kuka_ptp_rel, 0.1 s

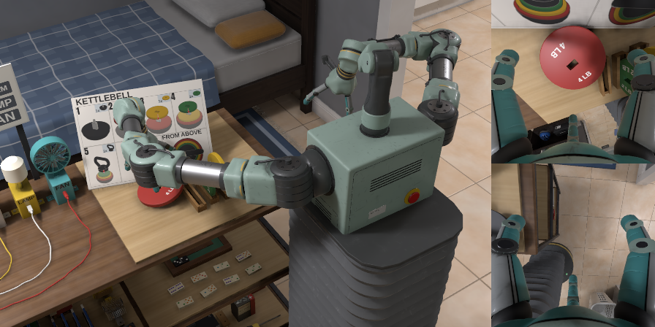R joints 92 49 -83 130 -142 111 -22, 466 -201 1049, 37 1 -93, -38 -91 -16, 142, tips 0 -84 146, 72 42 146, -73 42 146. L joints 81 46 -84 61 -119 104 -95, 585 380 937, -3 -16 -99, 24 -96 15, 142, tips 0 90 142, 78 -45 142, -78 -45 142. Torso joints 405. Base. Camera -861 787 2202, 68 -34 -65, -48 -88 -4

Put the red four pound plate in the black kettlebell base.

R: GRIP(141.7)
L: PTP_REL {A1 0.09, A2 -0.47, A3 -0.25, A4 -1.05, A5 0.32, A6 0.29, A7 -1.42}
